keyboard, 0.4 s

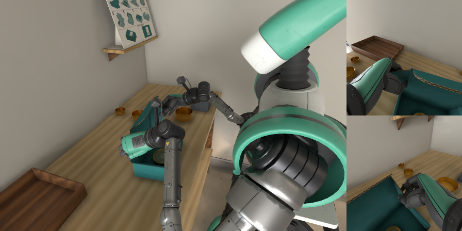R -59 454 761, -67 70 -23, -33 0 95, 5, tips 20 38 124, 23 61 126, 4 53 124, -12 55 120, -27 53 109. L -157 459 555, -23 71 66, 94 0 34, 3, tips 12 -40 121, 18 -56 124, 5 -59 126, -13 -64 122, -29 -51 108. Base. Camera 628, -1 52 85, 100 1 0

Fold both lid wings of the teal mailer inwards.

R> d11 s5 q13 z28 thumb -3 -13 1 index 0 13 -1 middle 0 15 1 ring 0 14 1 little -1 14 0 L> d10 s6 e13 z27 thumb 2 13 2 index 2 -12 1 middle 0 -12 0 ring 1 -14 0 little 4 -26 -1
